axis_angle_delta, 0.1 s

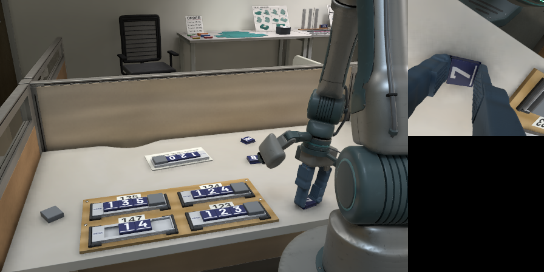R 321 -92 18, -1 18 -98, -6 98 18, 35. Base. Camera -323 473 532, 84 -38 -38, -41 -91 0

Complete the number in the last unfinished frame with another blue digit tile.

position: 0.0 -0.1 -0.1; gripper: 2.9
base: 0.0 0.0 0.0
